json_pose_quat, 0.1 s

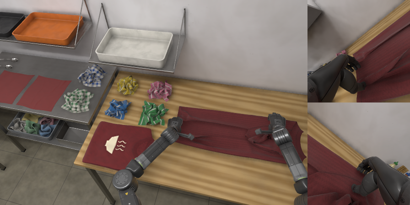R 823 -316 39, 36 -3 -93, 93 -9 36, 47, tips 15 16 124, 21 78 125, 4 78 125, -12 78 121, -28 80 109. L 761 177 30, 24 -3 -97, -97 9 -24, 47, tips 15 -16 124, 21 -78 125, 4 -78 125, -12 -78 121, -28 -80 110. Base. Camera -45 80 1293, 61 17 -78, 14 -99 -10
{"right": {"position": [0.823, -0.316, 0.039], "rotation": [0.137, 0.727, 0.661, 0.124], "gripper": 0.047, "thumb": [0.015, 0.016, 0.124], "index": [0.021, 0.078, 0.125], "middle": [0.004, 0.078, 0.125], "ring": [-0.012, 0.078, 0.121], "little": [-0.028, 0.080, 0.109]}, "left": {"position": [0.761, 0.177, 0.030], "rotation": [0.080, -0.668, 0.735, -0.090], "gripper": 0.047, "thumb": [0.015, -0.016, 0.124], "index": [0.021, -0.078, 0.125], "middle": [0.004, -0.078, 0.125], "ring": [-0.012, -0.078, 0.121], "little": [-0.028, -0.080, 0.110]}, "base": [0.000, 0.000, 0.000]}

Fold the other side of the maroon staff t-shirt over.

{"right": {"position": [0.840, -0.318, 0.039], "rotation": [0.144, 0.726, 0.660, 0.129], "thumb": [0.015, 0.015, 0.124], "ring": [-0.012, 0.078, 0.122]}, "left": {"position": [0.777, 0.175, 0.030], "rotation": [0.081, -0.668, 0.735, -0.091], "ring": [-0.012, -0.079, 0.121]}}
